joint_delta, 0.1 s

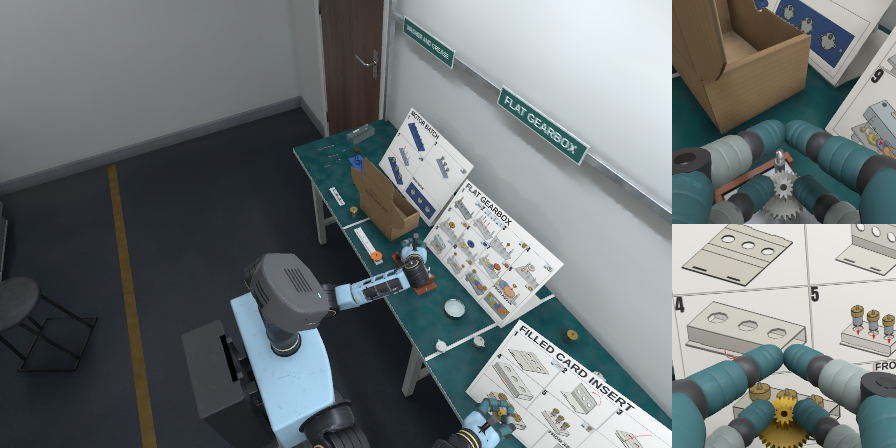R joints -31 52 14 137 17 -33 127, 493 -293 158, 94 17 -31, 17 -99 -1, 0, tips 19 -8 130, 19 7 131, -19 13 131, -19 -14 131. L joints 27 -2 -17 88 -51 -91 153, 595 288 107, 46 73 -50, 85 -53 1, 0, tips 19 7 131, 19 -7 131, -19 -14 131, -19 13 131. Torso joints 663. Base. Camera 30 -398 1259, 24 60 -76, 91 -42 -4

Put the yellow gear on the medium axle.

R500500500500500500500501t500500500i500500500m500497499r500502499 L501500500499500500500500t500499500i500503500m500502499r500497500 B500500500
